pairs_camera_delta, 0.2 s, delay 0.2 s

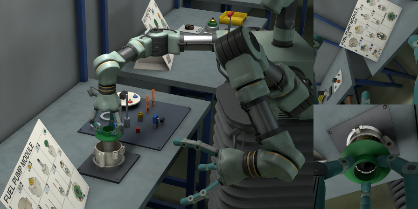R -172 89 1843, -2 89 45, 96 -10 25, 40, tips 0 -28 146, 25 13 146, -25 15 146. L 81 162 1291, -86 15 48, 49 2 87, 142, tips 0 82 147, 71 -41 147, -71 -41 147. Base. Camera 1062, 2 -89 -46

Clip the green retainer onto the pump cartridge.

R: position x=-1 y=+27 z=+14 grip=-15 thumb thumb_x=+0 thumb_y=+21 thumb_z=-9 index index_x=-24 index_y=-16 index_z=-13 middle middle_x=+27 middle_y=-14 middle_z=-14 | L: position x=+0 y=+0 z=+0 | base forward=+0 left=+0 turn_left=+0.0
